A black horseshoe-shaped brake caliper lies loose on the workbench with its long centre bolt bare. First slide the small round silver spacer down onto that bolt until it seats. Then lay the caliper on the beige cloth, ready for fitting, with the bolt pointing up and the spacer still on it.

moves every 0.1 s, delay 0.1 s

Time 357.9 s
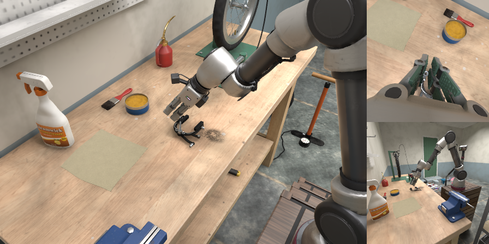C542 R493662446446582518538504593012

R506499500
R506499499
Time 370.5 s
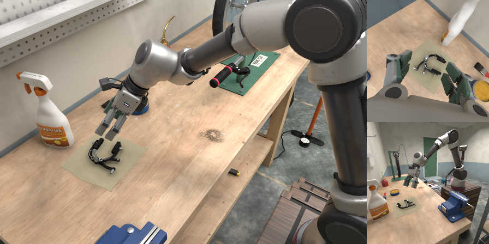C542 R450644412443582500506504600080

hold
hold
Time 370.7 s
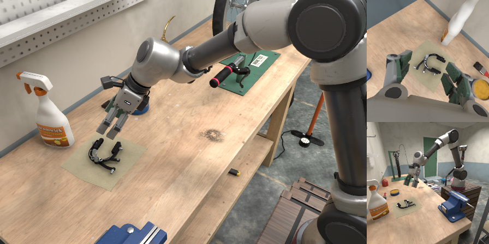C542 R451643412443582500506504600080

hold
hold
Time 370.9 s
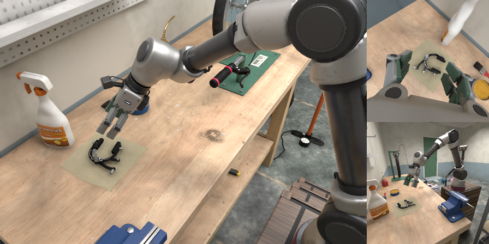C542 R451643412443582500506504600080

R502498500
hold
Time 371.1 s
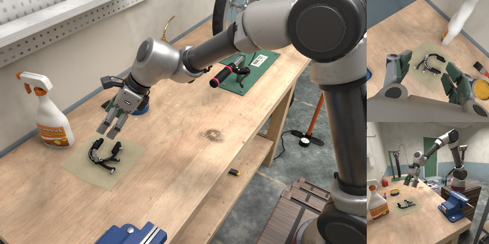C542 R451643412443582500506504600080

hold
hold
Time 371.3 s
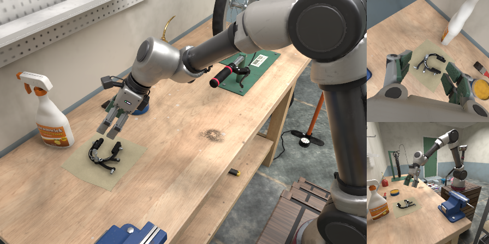C542 R451643412443582500506504600080

hold
hold
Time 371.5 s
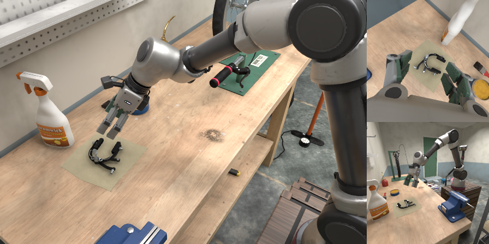C542 R451643412443582500506504600080

done
